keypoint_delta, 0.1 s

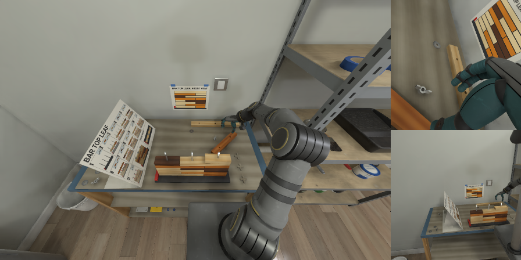R 192 557 531, 0 100 0, -72 0 69, 55, tips 13 5 105, 18 73 105, 4 73 105. Base. Head 0 47. Camera 713, 0 73 68, 100 0 0

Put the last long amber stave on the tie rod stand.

R503557499503501497496501503t500500500i500501500m500500500 B500500500
